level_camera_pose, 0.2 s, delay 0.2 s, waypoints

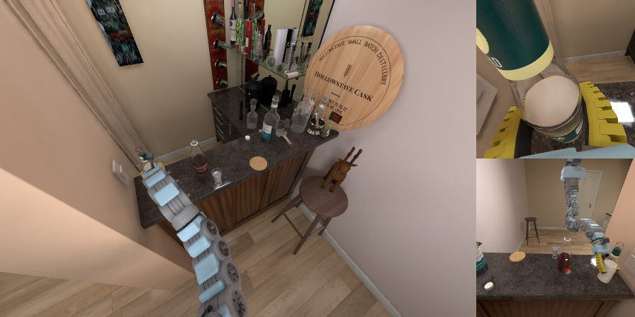R -416 610 467, -55 53 64, 76 0 65, 58. Base. Head -29 49. Camera 1758, 0 75 66, 100 0 0
R396653367445553564576500565058 B500500500 E500500

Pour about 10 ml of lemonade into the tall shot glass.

R396649367446553565576500564048 E500499
